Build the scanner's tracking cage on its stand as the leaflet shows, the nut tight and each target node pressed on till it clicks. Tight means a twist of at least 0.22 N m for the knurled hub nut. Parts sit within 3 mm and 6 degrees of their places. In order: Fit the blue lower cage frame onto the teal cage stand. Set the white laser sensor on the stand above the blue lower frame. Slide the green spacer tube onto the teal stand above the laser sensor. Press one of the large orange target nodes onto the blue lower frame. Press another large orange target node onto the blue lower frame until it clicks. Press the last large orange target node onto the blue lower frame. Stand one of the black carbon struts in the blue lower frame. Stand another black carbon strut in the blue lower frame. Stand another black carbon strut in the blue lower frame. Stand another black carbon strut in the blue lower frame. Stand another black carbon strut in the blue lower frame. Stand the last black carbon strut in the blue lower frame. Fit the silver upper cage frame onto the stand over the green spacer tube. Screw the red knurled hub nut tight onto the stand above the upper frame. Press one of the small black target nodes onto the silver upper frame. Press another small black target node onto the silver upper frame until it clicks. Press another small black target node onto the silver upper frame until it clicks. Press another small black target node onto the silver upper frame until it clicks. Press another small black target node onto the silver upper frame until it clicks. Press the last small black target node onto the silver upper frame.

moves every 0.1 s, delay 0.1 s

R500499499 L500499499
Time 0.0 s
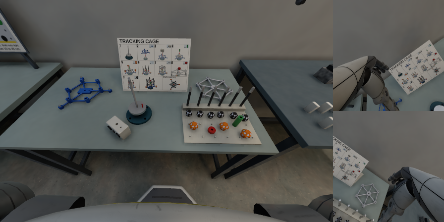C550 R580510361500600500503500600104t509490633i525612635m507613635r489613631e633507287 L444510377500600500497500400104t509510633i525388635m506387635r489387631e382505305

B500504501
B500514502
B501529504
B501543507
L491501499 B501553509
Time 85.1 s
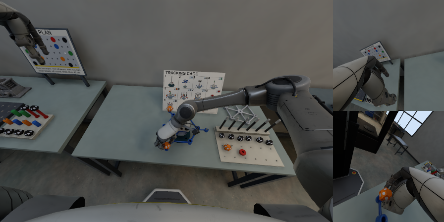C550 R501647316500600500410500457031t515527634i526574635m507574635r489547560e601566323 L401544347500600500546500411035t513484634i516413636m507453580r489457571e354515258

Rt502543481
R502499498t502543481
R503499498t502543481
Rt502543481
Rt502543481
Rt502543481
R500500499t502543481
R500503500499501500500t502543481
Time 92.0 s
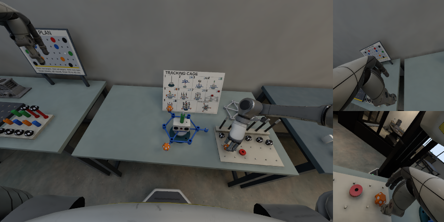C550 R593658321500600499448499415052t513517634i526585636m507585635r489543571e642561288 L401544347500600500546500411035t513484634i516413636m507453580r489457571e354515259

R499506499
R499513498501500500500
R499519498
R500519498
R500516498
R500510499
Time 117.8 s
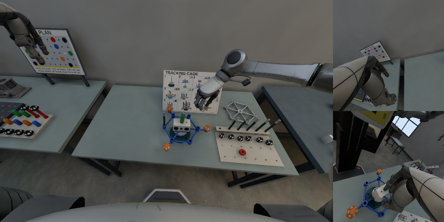C550 R555612351499600501409499459026t515529634i526572635m507572635r489543572e632546302 L401544347500600500546500411035t513484634i516413636m507453580r489457571e354515258

R557517501
R556516500499500499500
R556516500
R556516500
R555516500e508503489
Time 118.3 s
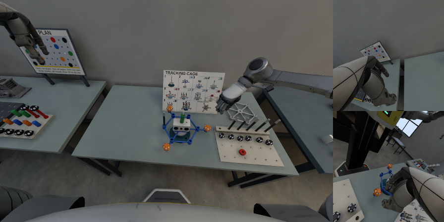C550 R585621352499600500409499459026t515529634i526572635m507572635r489543572e640549292 L401544347500600500546500411035t513484634i516413636m507453580r489457571e354515258

R551514500
R544512501
R532509500
R520506499
R510503499
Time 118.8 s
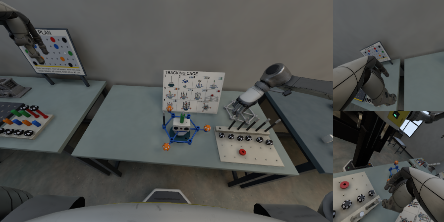C550 R605626352499600500409499459026t515529634i526572635m507572635r489543572e642550288 L401543347500600500546500411035t513484634i516413636m507453580r489457571e354515259

R504500499
hold
R500499499
hold
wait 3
R498499500
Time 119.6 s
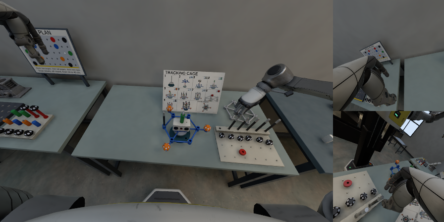C550 R606627352499600500409499459026t515529634i526572635m507572635r489543572e642550288 L401543347500600500546500411035t513484634i516413636m507453580r489457571e354515259

hold
hold
hold
R500506498
R501513498500499500500
R501518498
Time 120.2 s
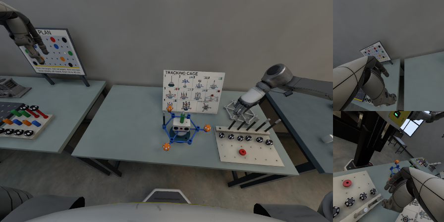C550 R605628352500600500409499459026t515529634i526572635m507572635r489543572e642552289 L401543347500600500546500411035t513484634i516413636m507453580r489457571e354515259

R500519498
R499516498
R500510499
R500505499
R500502499
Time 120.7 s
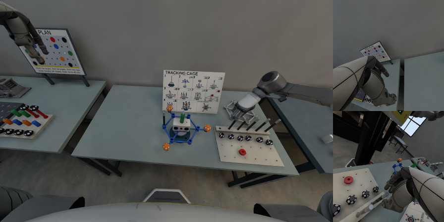C550 R606636352499600500409499458026t515529634i526572635m507572635r489543572e641555290 L401543347500600500546500411035t513484634i516413636m507453580r489457571e354515258

hold
R499500499
hold
hold
Rt501504500i500498500m500498500
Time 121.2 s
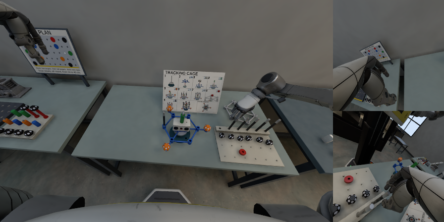C550 R606637352500600500409499458026t515529634i526572635m507571635r489543572e641556290 L401543347500600500546500411035t513484634i516413636m507453580r489457571e354515259

Rt500503501i500495499m500496499
Rt500503500m500496498
Rt501504500i500496499m500496498
Rt501505500i500496499m500496498
Rt501505500i500496499m500496499
Rt501505500i500496499m500497499
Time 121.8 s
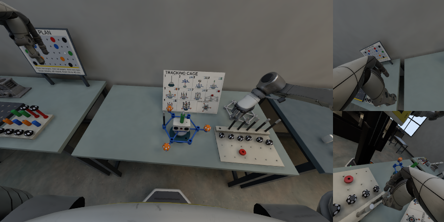C550 R606637352500600500409499458013t516536635i526565634m507565633r489543572e641556290 L401543347500600500546500411035t513484634i516413636m507453580r489457571e354515259

Rt501506499i499497499m500497499
Rt501506499i499497499m500497499
Rt501507498i499497499m500497499
Rt501508498m500497499
Rm499497499
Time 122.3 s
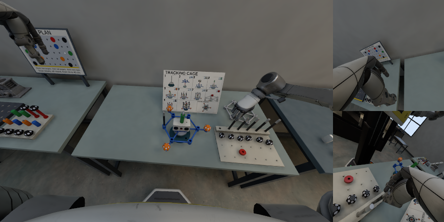C550 R606637352500600500409499458005t517541634i525562633m507561632r489543572e641556290 L401543347500600500546500411035t513484634i516413636m507453580r489457571e354515259

R500497498t501508498m499497499
R500491498m499496498
R500484499t502508498m500496498
R500479499
R498476498
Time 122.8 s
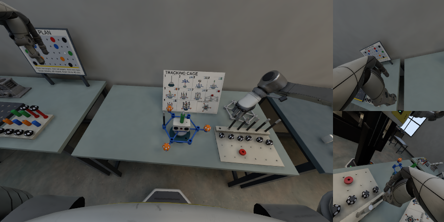C550 R606633352500600500409499458002t517543634i525564634m506558631r489543572e642553289 L401543347500600500546500411035t513484634i516413636m507453580r489457571e354515258

R491474495
R482474489
R470476482
R460480477500500500500
R459485477
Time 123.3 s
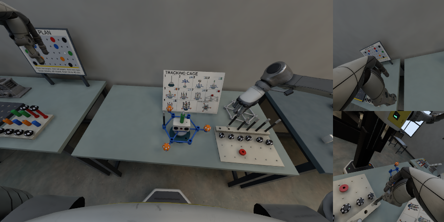C550 R596621347500600500409500458002t517543634i525564634m506558630r489543572e644546284 L401543347500600500546500411035t513484634i516413636m507453580r489457571e354515259

R464490479500500500500e500491499
R472494484
R477496486
R473495486
R465494483
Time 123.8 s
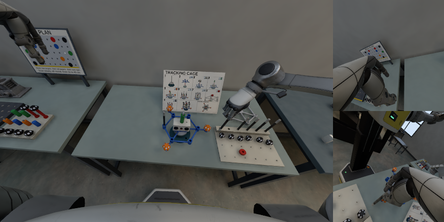C550 R580617338501600500409501458002t517543634i525564634m506558630r489543572e644542284 L401543347500600500546500411035t513484634i516413636m507453580r489457571e354515259

R456492481
R450491480
R447491483500500500500
R446492486
R447492489
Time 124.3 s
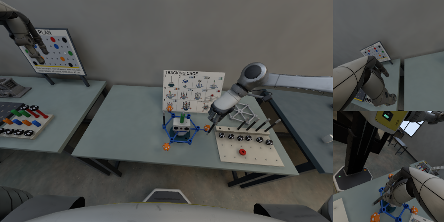C550 R556613330502600500409502458002t517543634i525564634m506558630r489543572e639542293 L401543347500600500546500411035t513484634i516413636m507453580r489457571e354515259

R450492492
R459493495
R468495497e480498522
R473496497
R472496498
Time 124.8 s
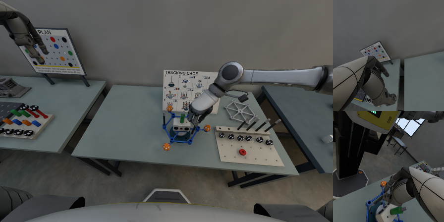C550 R534611327502600500409501458002t517543634i525564634m506558630r489543572e629542306 L401544347500600500546500411035t513484634i516413636m507453580r489457571e354515258

R465497499501500500500
R457498499
R456502498
R462506498
R476510498
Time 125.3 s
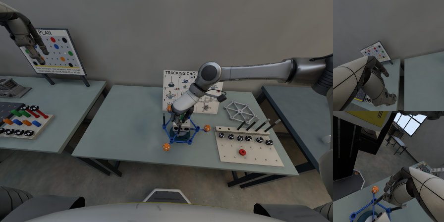C550 R515611327502600500409502458002t517543634i525564634m506558630r489543572e613543318 L401544347500600500546500411035t513484634i516413636m507453580r489457571e354515258

R489510498
R498507498
R500504499
hold
hold
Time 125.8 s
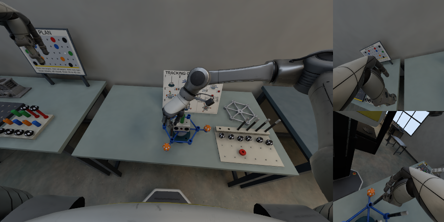C550 R509615327502600501409502458002t517543634i525564634m506558630r489543572e610545321 L401544347500600500546500411035t513484634i516413636m507453580r489457571e354515258

R501499499
hold
hold
hold
R502499499
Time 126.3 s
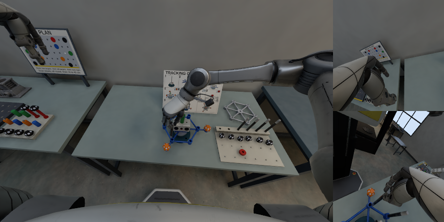C550 R509615327502600501409502458002t517543634i525564634m506558630r489543572e610545320 L401544347500600500546500411035t513484634i516413636m507453580r489457571e354515258

R503499499
hold
hold
hold
R501500499498500499500
R501500500496500499500
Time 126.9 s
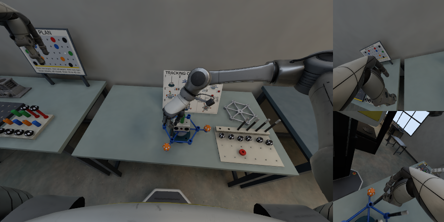C550 R510615327502600500409502458002t517543634i525564634m506558630r489543572e610545320 L401544347500600500546500411035t513484634i516413636m507453580r489457571e354515258

R501501500496501499500
R501500500497500499500
R501500499499500499500
hold
hold
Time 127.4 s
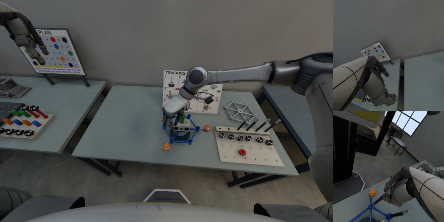C550 R510615327504600495409502458002t517543634i525564634m506558630r489543572e609546321 L401544347500600500546500411035t513484634i516413636m507453580r489457571e354515258

R501499499500500500500
hold
hold
R502503500
R502507500499500500500
R501509499
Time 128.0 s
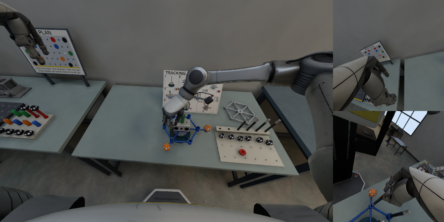C550 R510616327504600495409502458002t517543634i525564634m506558630r489543572e609547321 L401544347500600500546500411035t513484634i516413636m507453580r489457571e354515258

R501509499
R501509499
R501509498
R501508498
R501507499
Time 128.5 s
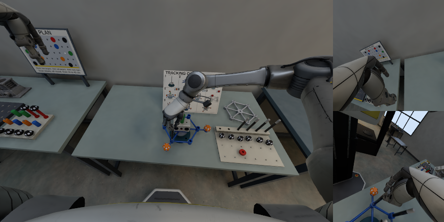C550 R510621327504600494409501458002t517543634i525564634m506558630r489543572e609550321 L401544347500600500546500411035t513484634i516413636m507453580r489457571e354515258

R501505499
hold
R501500499
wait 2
Rt501503499i499497499
Rt500501500i500499500m500499500
Rt500499500i500501500m500501500
R501499499
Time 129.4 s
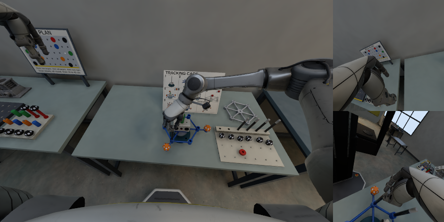C550 R510623327504600494409501458004t517541635i525565634m506558630r489543572e609551321 L401544347500600500546500411035t513484634i516413636m507453580r489457571e354515258

Ri500501500m500502500
Rt500499500i500501500
Rt500497500i500503500m500504501
Rt499492500i500509501m500511503
Rt498489500i500510501m501513504
Ri500506501m501509503
R501498499
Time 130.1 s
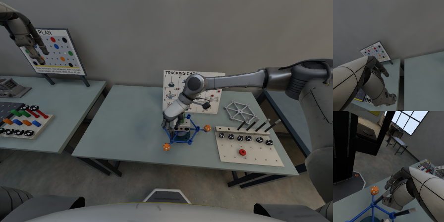C550 R510623327504600494409501458026t515531635i526575635m506572634r489543572e609551321 L401544347500600500546500411035t513484634i516413636m507453580r489457571e354515258

R502490499i500499500m500500501
R504481499i500498500m500499501
R511472501i500498500
R521468503i500497500
R535472506501500501500
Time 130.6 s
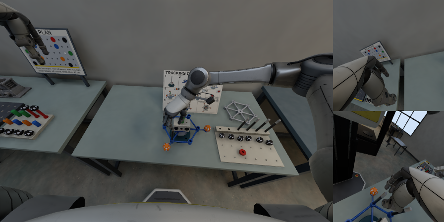C550 R515613328504600495409501458027t515530635i525573635m507572635r489543572e613545319 L401544347500600500546500411035t513484634i516413636m507453580r489457571e354515258

R547482509
R555494510
R558502511500500500500
R558508511
R557511512501500500500
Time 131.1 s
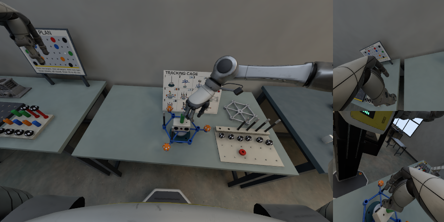C550 R541610334502600496409500458026t515530635i525572635m507572635r489543572e630543304 L401544347500600500546500411035t513484634i516413636m507453580r489457571e354515258

R556512511
R557513511
R557512511500500500500
R557512511501500500500
R557513511501500500500
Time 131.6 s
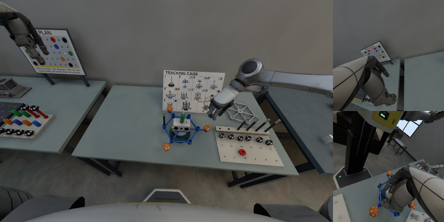C550 R570616340501600497409500458026t515530635i525571635m507572635r489543572e641545290 L401544347500600500546500411035t513484634i516413636m507453580r489457571e354515258

R556512511e508500487
R556512512501500500500
R556512512
R556512511
R555512511501500499500
